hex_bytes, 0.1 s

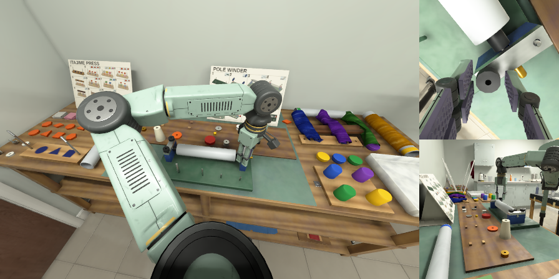R 139 425 332, 0 100 0, 72 0 70, 36. Base. Head 2 45. Camera 530, 0 71 71, 100 0 0

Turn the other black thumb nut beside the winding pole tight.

7FB7FE7F88067FC559B37800800800800800
